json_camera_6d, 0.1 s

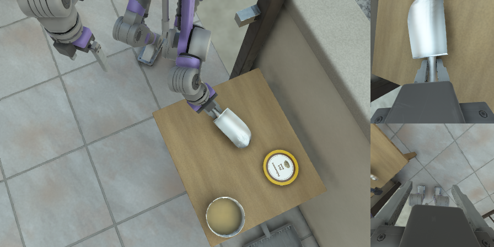R -238 -155 726, 0 26 97, -94 -34 9, 80. L 100 -38 964, 43 31 85, -71 70 10, 16. Camera 975, 0 -26 -97
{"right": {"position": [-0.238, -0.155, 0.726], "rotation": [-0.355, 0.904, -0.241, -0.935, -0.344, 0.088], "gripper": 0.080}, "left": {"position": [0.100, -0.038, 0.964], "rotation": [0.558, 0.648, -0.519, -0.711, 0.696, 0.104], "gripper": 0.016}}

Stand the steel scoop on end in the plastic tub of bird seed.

{"right": {"position": [-0.238, -0.155, 0.726], "rotation": [-0.355, 0.903, -0.241, -0.935, -0.344, 0.088], "gripper": 0.080}, "left": {"position": [0.101, -0.040, 0.937], "rotation": [0.466, 0.733, -0.496, -0.748, 0.626, 0.222], "gripper": 0.000}}
